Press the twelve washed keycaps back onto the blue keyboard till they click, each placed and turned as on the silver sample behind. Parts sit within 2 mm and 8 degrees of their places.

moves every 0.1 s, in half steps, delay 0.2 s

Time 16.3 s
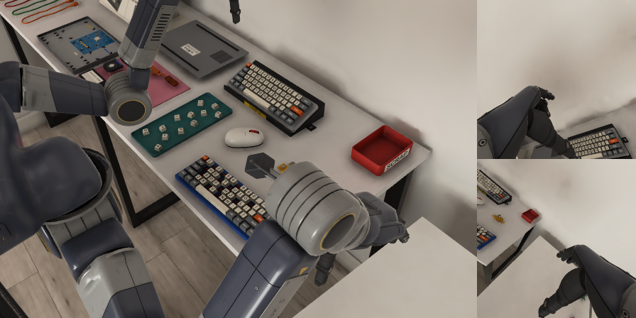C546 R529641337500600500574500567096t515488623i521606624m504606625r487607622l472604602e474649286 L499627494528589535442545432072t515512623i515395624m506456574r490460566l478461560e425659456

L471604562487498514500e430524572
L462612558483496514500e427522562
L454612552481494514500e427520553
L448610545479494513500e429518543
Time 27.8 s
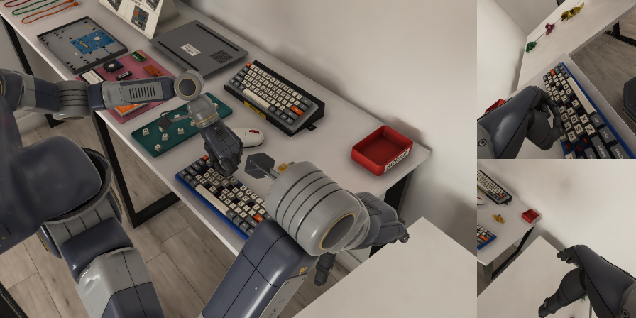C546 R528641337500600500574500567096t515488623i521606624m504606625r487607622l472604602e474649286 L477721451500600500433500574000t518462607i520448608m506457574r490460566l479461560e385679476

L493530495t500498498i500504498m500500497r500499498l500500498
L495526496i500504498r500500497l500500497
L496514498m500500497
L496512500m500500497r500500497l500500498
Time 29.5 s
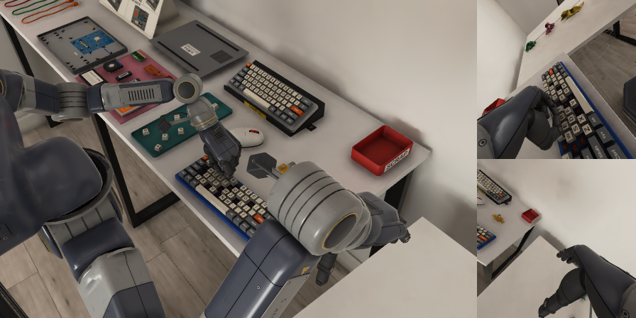C546 R529642337500600500574500567096t515488623i521606624m504606625r487607622l472604602e474649286 L475721452500600500431500572000t517461606i519448607m507457569r490459562l479460556e382679477

L418492584500456500500i499493500m500500502r500500502e404528485
L417498586500456500500t500503500m499500504r500500502e408524476
L417500586500456500500r500499502l500500501e418524467
L418502584500454500500r500500501e428524460
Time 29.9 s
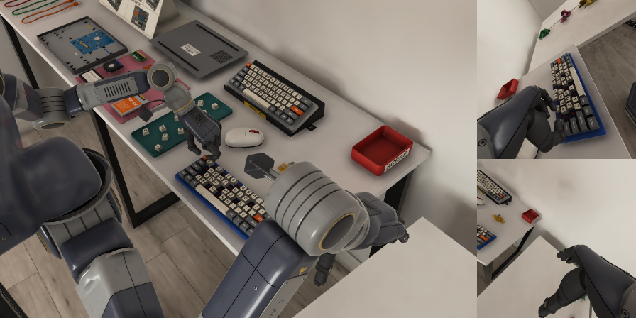C546 R528641337500600500574500567096t515488623i521606624m504606625r487607622l472604602e474649286 L461718467500600500414500550010t518471607i517435608m507457571r490460565l478460558e363685473

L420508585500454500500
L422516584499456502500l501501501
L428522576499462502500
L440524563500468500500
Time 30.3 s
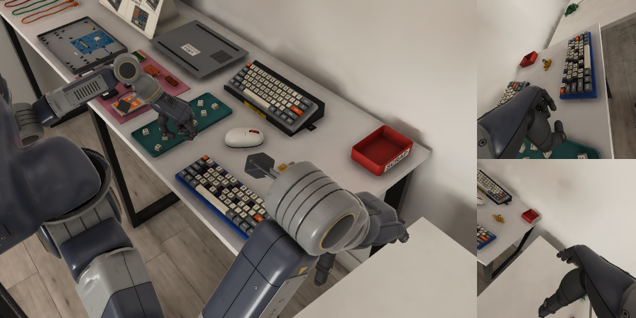C546 R528641337500600500574500567096t515488623i521606624m504606625r487607622l472604602e474649286 L443719486501600500402501518011t518472606i518434608m506457574r490460566l478460559e349691463

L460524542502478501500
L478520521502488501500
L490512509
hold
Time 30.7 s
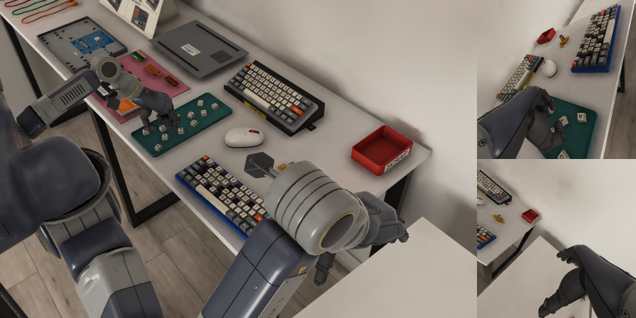C546 R528641337500600500574500567096t515488623i521606624m504606625r487607622l472604602e474649286 L433725497501600500400501497011t518472606i518434608m506457574r490460566l479461560e346693456

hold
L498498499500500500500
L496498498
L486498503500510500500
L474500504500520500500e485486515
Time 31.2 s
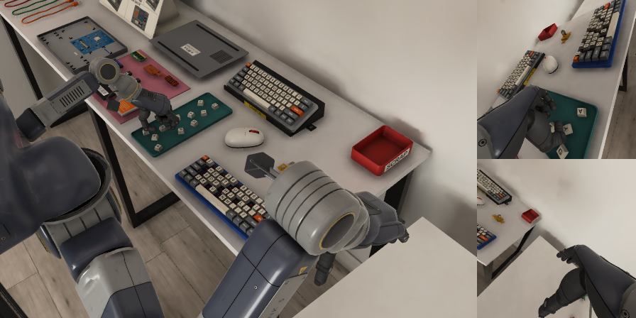C546 R528641337500600500574500567096t515488623i521606624m504606625r487607622l472604602e474649286 L432725498500600500400500496011t518472606i518434608m506457574r490460566l479461560e346694456

L472500505500522500500
L474500504500518500500
L484500502500510500500
hold
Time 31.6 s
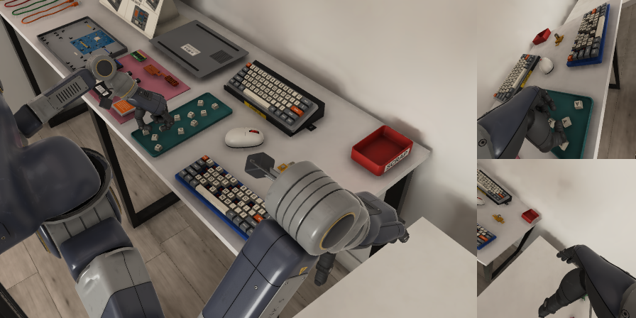C546 R528641337500600500574500567096t515488623i521606624m504606625r487607622l472604602e474649286 L427726499500600500400500509011t518472606i518434608m506457574r490460566l479461560e343691458

hold
hold
hold
L499514493
L500526485
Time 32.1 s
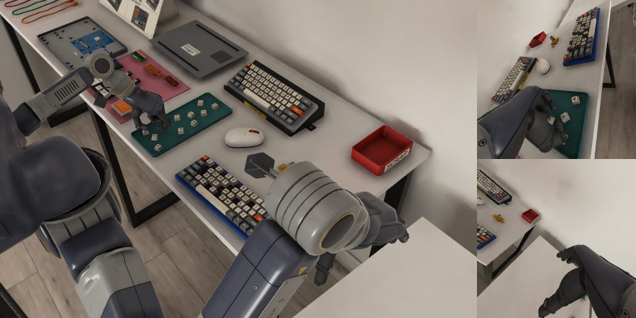C546 R528641337500600500574500567096t515488623i521606624m504606625r487607622l472604602e474649286 L426726499500600500401500512011t518472606i518434608m506457574r490460566l479461560e342691458

L501526487
L500518496t500496500i500504500
L498510499t500495500
Li501505500
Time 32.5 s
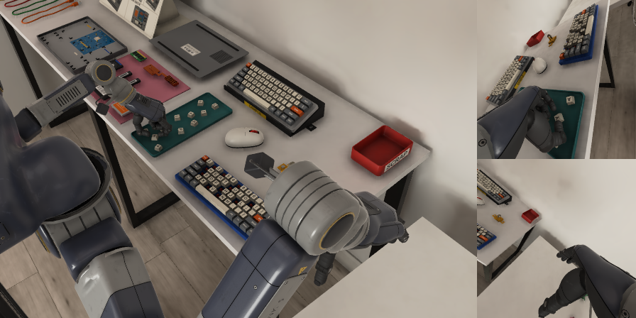C546 R528641337500600500574500567096t515488623i521606624m504606625r487607622l472604602e474649286 L427731497500600500401500512010t518471606i518435608m506457574r490460566l479461560e343693455

Li501505500
Li501505500
Lt500499500i500505500
Lt500498500i500505500
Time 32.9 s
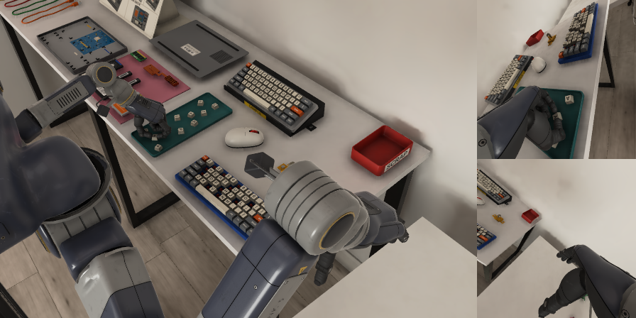C546 R528641337500600500574500567096t515488623i521606624m504606625r487607622l472604602e474649286 L427731497500600500401500512003t518467606i519440608m506457574r490460566l479461560e343693455

Lt500500499i500502499
Lt501497498i501503497m500500498r500499498l500500498
Lt501495497i501505496m501500497r500500497
Ll501500497
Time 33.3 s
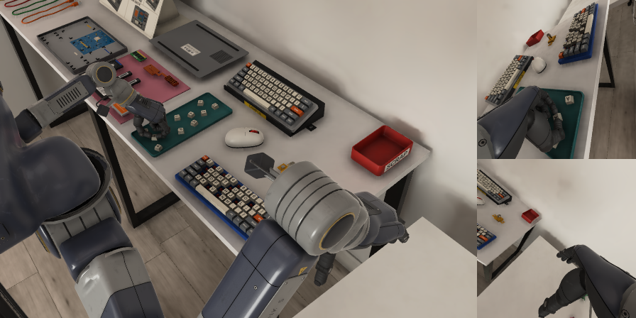C546 R528641337500600500574500567096t515488623i521606624m504606625r487607622l472604602e474649286 L427731497500600500401500512003t518468606i518442608m506457574r490460566l479461559e343693455

Lt500494497i501507497m500500497r500500497
Lm500500497r500500497l501499497
Lm500500497r500500497
L498498499m500500497r500500497l500500498
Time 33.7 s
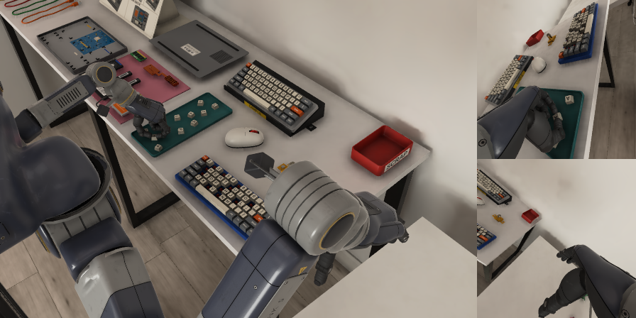C546 R528641337500600500574500567096t515488623i521606624m504606625r487607622l472604602e474649286 L427731497500600500401500512003t518467606i518442608m506457570r490460562l479461556e343693455

L498486499m500500497r500500497l500500498
L498472499
L505468493500502500500m500500497r500499497l500499498
L517468481500508500500
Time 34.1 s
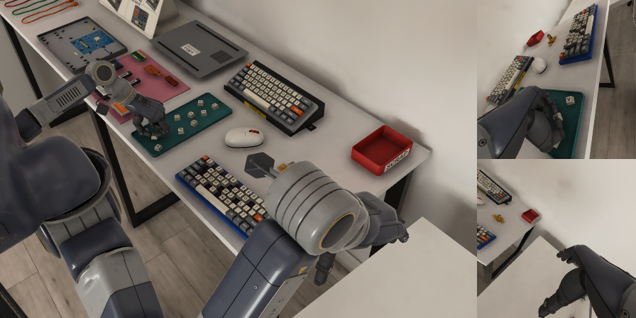C546 R528641337500600500574500567096t515488623i521606624m504606625r487607622l472604602e474649286 L427728497500600501401500512003t518467607i518442608m506457566r490460559l479460553e343693456

L541466456500518500500
L563462434500526500500m500499498r499499499l500499499e525484543
L578466420500528500500e538482549
L581474417498530499500e549482547
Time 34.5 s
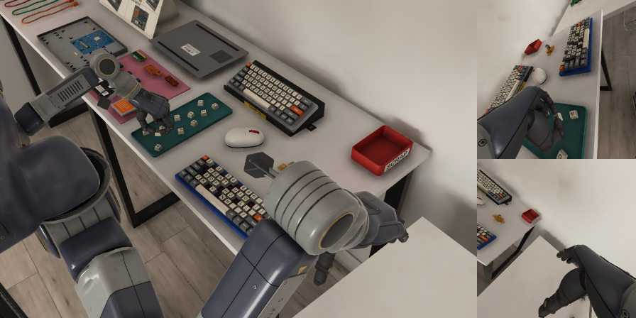C546 R528641337500600500574500567096t515488623i521606624m504606625r487607622l472604602e474649286 L435721488500600501403500524003t518467607i518442608m506456564r490459557l479459552e346690462

L581486417498532499500m500499500r500498499e560482543
L581494417501532498500e568482538
L581498417501532498500e575482532
L579500417498530499500e584478527
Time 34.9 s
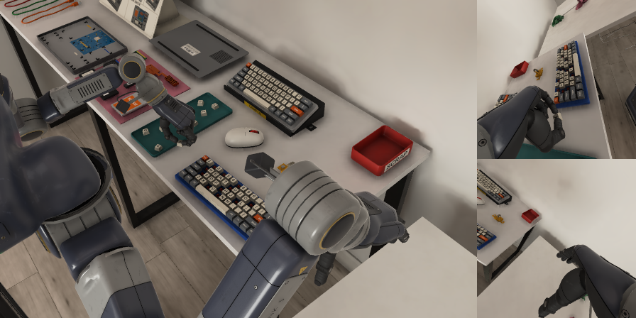C546 R529641337500600500574500567096t515488623i521606624m504606625r487607622l472604602e474649286 L454717470500600501411500546003t518467607i518442608m506455563r490457556l478459551e359686472

L581500417498530499500
L580502419501530498500
L571512426501528498500
L557520439499524497500
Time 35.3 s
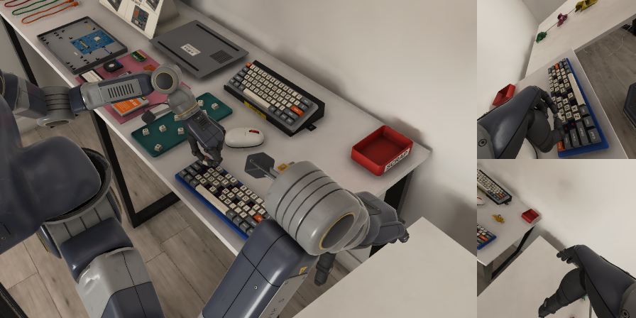C546 R529641337500600500574500567096t515488623i521606624m504606625r487607622l472604602e474649286 L472718452499600500424499565004t518467607i518442608m506455563r490457556l478459551e379681476

L537522459499516497500
L519520480
L505512493501502498500
hold
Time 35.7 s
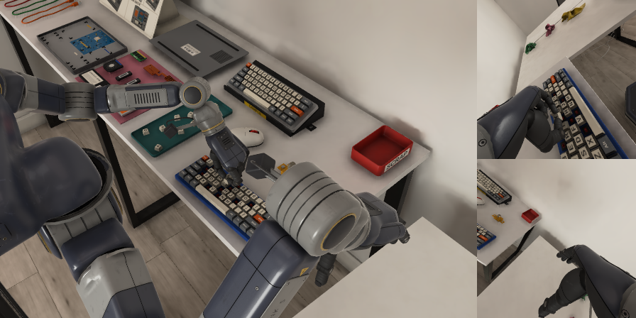C546 R529641337500600500574500567096t515488623i521606624m504606625r487607622l472604602e474649286 L482722443500600500433500574004t518467607i518442608m506455563r490457556l478459551e391679474

hold
hold
L497508501
L497518501500498500500t499495497i501505497
L497518501t499496498i501504498
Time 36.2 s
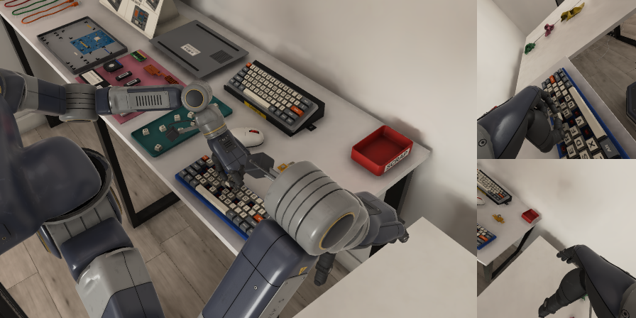C546 R528641337500600500574500567096t515488623i521606624m504606625r487607622l472604602e474649286 L482723443500600501433500574004t518467607i518442608m506455563r490457556l478459551e391679473

L497510501t499497498i500503498
Lt500499500i500501500e501496503
Lt501501500i500499500
Lt501503500i500498500
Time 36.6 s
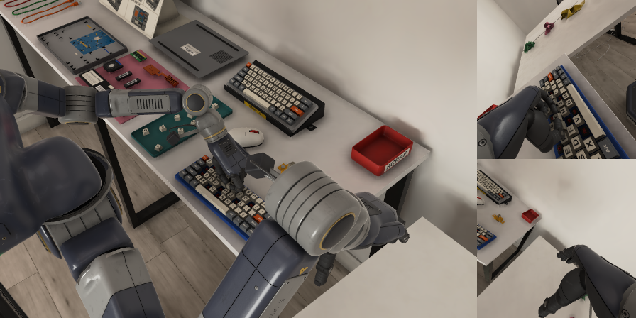C546 R529641337500600500574500567096t515488623i521606624m504606625r487607622l472604602e474649286 L482726443500600501433500574004t517467607i518441608m506455563r490457556l478459551e390680473

Lt501504501i500496500
Lt500503500i499494500m500501504r500501502l500501502
Lm500502507r500502506l500501503
Lm500502508r500501505
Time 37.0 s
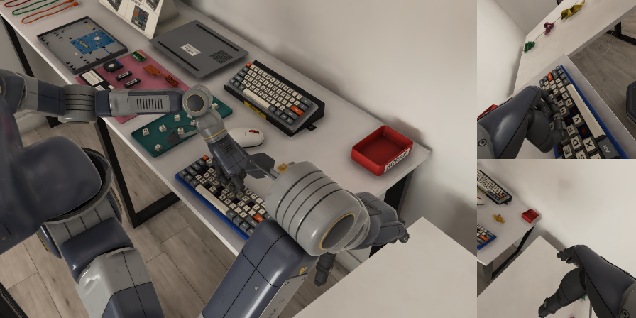C546 R529641337500600500574500567096t515488623i521606624m504606625r487607622l472604602e474649286 L482726443500600501433500574008t518470607i518439608m506455563r490457556l478459551e390679473

Lm500500506r500501503l501501505
Lm500500504r500500502
L498498499t500496500i501505500m500499503r500501505l501501505
L498492499t500495500
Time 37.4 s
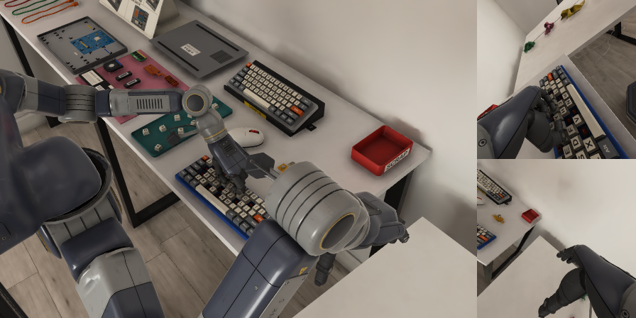C546 R529641337500600500574500567096t515488623i521606624m504606625r487607622l472604602e474649286 L482726443500600501433500574010t518471607i517435608m506457572r490459561l478460556e390679473

L497484501i501506500
L502478505i501506500
L508476508i500506500
L504482506t499499500i500506500
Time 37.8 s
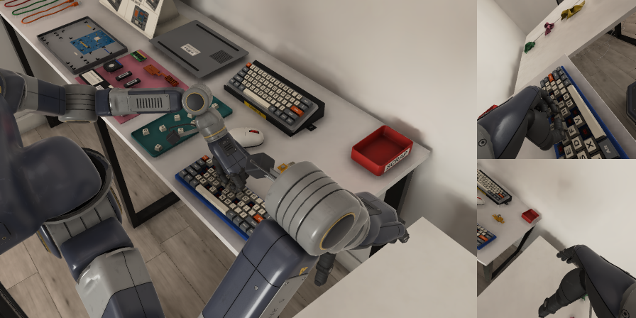C546 R529641337500600500574500567096t515488623i521606624m504606625r487607622l472604602e474649286 L482724443500600501433499574003t518466607i518440608m506456574r490460566l479461560e391678474

L499490502t500498500i501506500
Lt500497500i501504499
Lt500496500
hold
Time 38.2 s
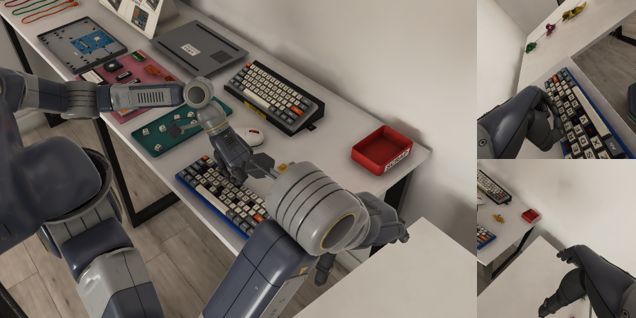C546 R529641337500600500574500567096t515488623i521606624m504606625r487607622l472604602e474649286 L483721444500600501433500574000t517465607i519447609m507456574r490460566l479461560e392677474

Lt500496500
L497500501t500495500
L496510498t500500499
L494522498t500498498i500503499m500500499r500500499l500500499
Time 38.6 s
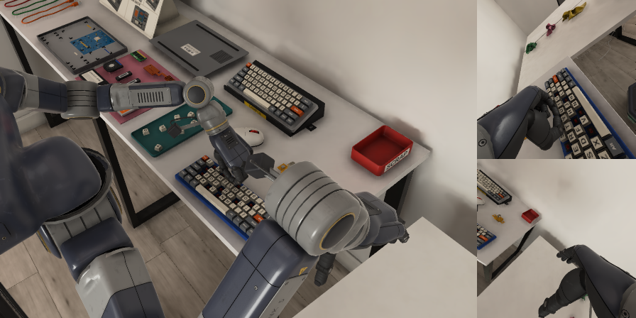C546 R529641337500600500574500567096t515488623i521606624m504606625r487607622l472604602e474649286 L483721444500600501433500574000t517461607i520448608m507456574r490460566l479461560e392677474

L494522498i500504498m500500497r500500497l500500497
L496518498
L498512499m500500497r500500497
L498508499498502499500m500500497r500499498l500499498
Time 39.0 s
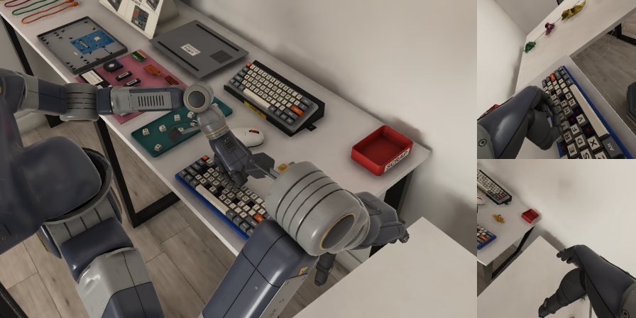C546 R529641337500600500574500567096t515488623i521606624m504606625r487607622l472604602e474649286 L483725444500600501433499574000t517461606i519449608m507456572r490460564l479461558e391679473

L497504501498514499500r500499498
L496504500500524500500
L497508501500518500500
L497516501
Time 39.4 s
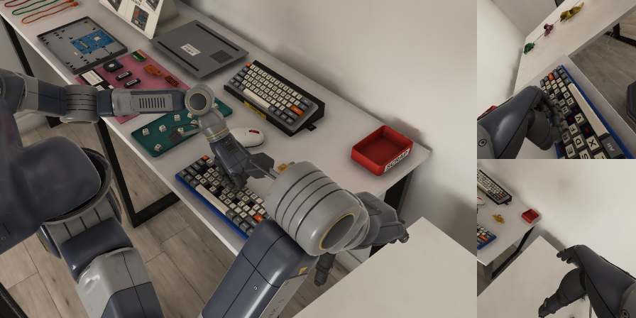C546 R528641337500600500574500567096t515488623i521606624m504606625r487607622l472604602e474649286 L483726443500600500438500578000t517461606i519450607m507456569r490459561l478460556e393678473

L496520500502502501500
L496526500
hold
L497524503
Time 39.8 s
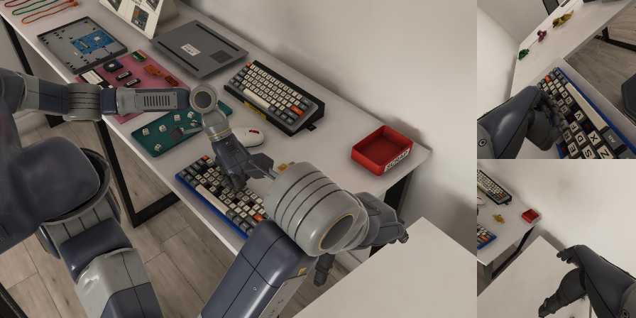C546 R528641337500600500574500567096t515488623i521606624m504606625r487607622l472604602e474649286 L483727443501600500442500582000t517461605i520450606m507456569r490459561l478460555e394678473

Li500501501
hold
L495518502
L495494502e497494507
L494468504e498486514
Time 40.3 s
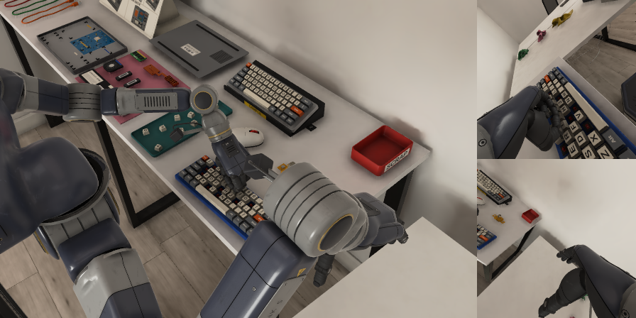C546 R528641337500600500574500567096t515488623i521606624m504606625r487607622l472604602e474649286 L483727443501600500442500582000t517461604i520450605m507456569r490459561l478460555e394678473

L493456512500498500500t501501501i500498501m500500501r500500501e495486517
L484460526501496498500t501507500i499491500m500500502r500500502l501501502
L471472562501490498500t500509500i498486500m499499503r500499503l501502503
L459484600498486499500t500510501m500500502r500500502
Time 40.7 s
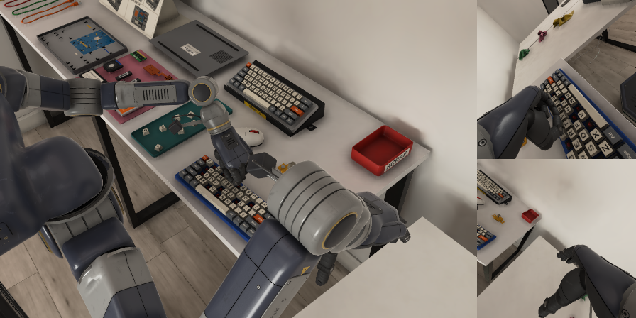C546 R529641337500600500574500567096t515488623i521606624m504606625r487607622l472604602e474649286 L482720446500600501441500581000t518462606i519447607m507456570r490459562l479460556e392676476

L454494617498484499500m500500502r500500502l500500502
L452498621500484500500t500503500m500500502e453492523
L453500619501484503500i500499500r500500502e459486524
L453498619500482500500m500500502r500501501l500500501e467486521
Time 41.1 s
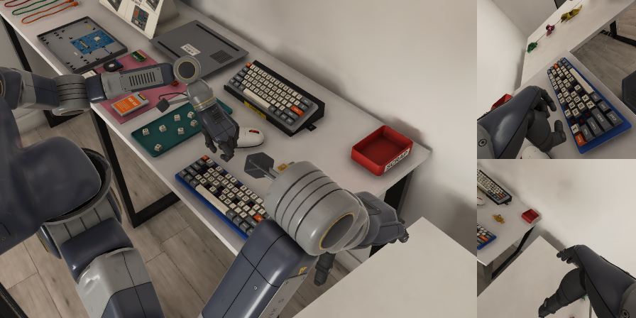C546 R528641337500600500574500567096t515488623i521606624m504606625r487607622l472604602e474649286 L473718470501600500432501574011t518472607i518435607m506456572r490459564l479461559e382676480

L453498619500482500500e471486518
L451500618500484500500m500501501r500501501e479480519
L453508619500484500500
L455516615502484501500
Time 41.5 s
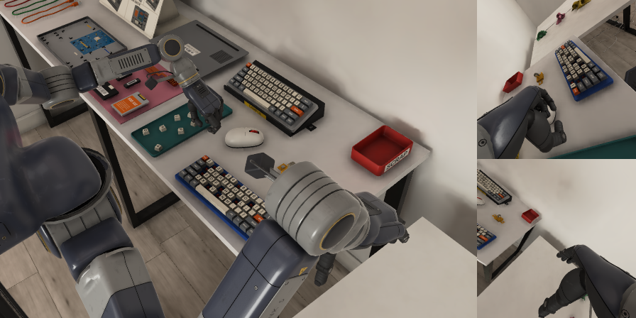C546 R528641337500600500574500567096t515488623i521606624m504606625r487607622l472604602e474649286 L463718496501600500423501564011t518472606i518434608m506456574r490460566l479461560e375672485

L458522602502484501500
L465524587502486501500
L475524557500492500500
L487518529
